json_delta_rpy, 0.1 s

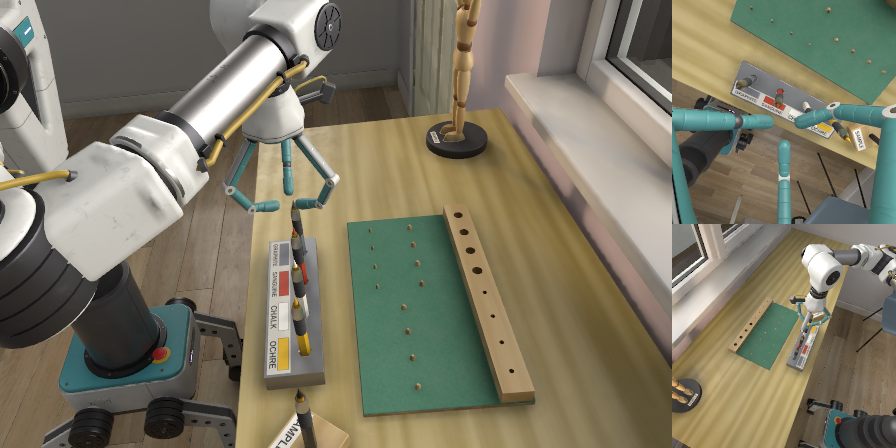R 466 -244 929, 0 1 -100, -10 -99 -1, 28, tips 0 -20 167, 17 10 167, -17 10 167. Base. Camera 499 -843 1411, 4 76 -65, 99 -12 -8

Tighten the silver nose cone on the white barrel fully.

{"arm": {"position": {"x": -0.1, "y": -12.1, "z": 7.6}, "rotation": {"roll": -0.2, "pitch": -0.2, "yaw": 9.1}}}
